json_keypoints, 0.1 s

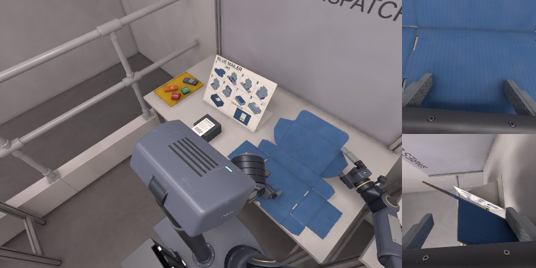R 638 -124 983, 33 94 -1, 0 -1 -100, 110. L 415 23 818, 74 -4 -68, -6 -100 0, 110. Base. Camera -48 -148 1831, 33 50 -80, 76 -65 -9
{"right": {"points": [597.4, -236.7, 984.7, 637.7, -122.7, 1048.1, 637.4, -124.4, 918.1]}, "left": {"points": [327.2, 28.5, 899.3, 411.5, -41.7, 818.1, 419.3, 88.0, 818.1]}, "base": [0.0, 0.0, 0.000]}

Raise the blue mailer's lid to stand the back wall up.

{"right": {"points": [554.6, -241.0, 998.9, 592.5, -131.6, 1071.1, 594.9, -123.9, 941.6]}, "left": {"points": [327.9, 29.0, 893.0, 410.2, -41.1, 809.6, 418.2, 88.6, 809.7]}, "base": [0.0, -0.1, 0.000]}
